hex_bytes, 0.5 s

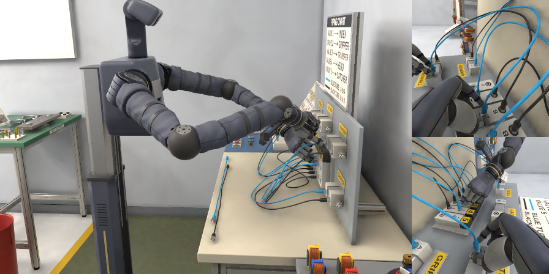R 357 365 1266, 77 64 -4, 5 0 100, 8, tips 14 30 124, 15 64 126, 6 44 72, -10 41 62, -22 40 57. L 379 483 1440, 75 64 -15, 19 0 98, 8, tips 14 -30 125, 15 -63 126, 6 -44 71, -10 -41 64, -22 -40 57. Base. Camera 604, -1 26 97, 100 3 0

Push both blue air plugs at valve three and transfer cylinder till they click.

804805815800800800FEC80A83F80081179A7F68048008138007FA81E7FA80280F80C8198117EA8007EEFFF80B7BA7FB81286280580680581D8017FD82680880E81F800800800
